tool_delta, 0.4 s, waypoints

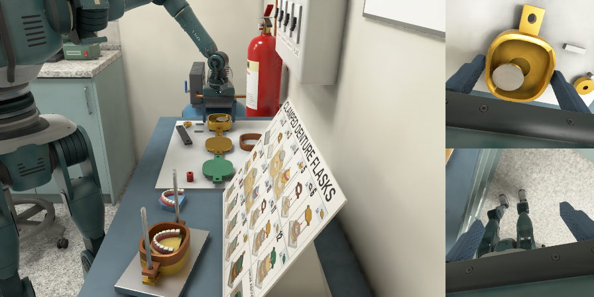R -446 122 488, 0 100 0, -76 0 -65, 110. L -15 464 1225, 0 100 -2, -100 0 -1, 96. Base. Camera 1347, 0 43 90, 100 0 0

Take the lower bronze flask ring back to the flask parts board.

R500500500 L563509448500500503500 B500500500
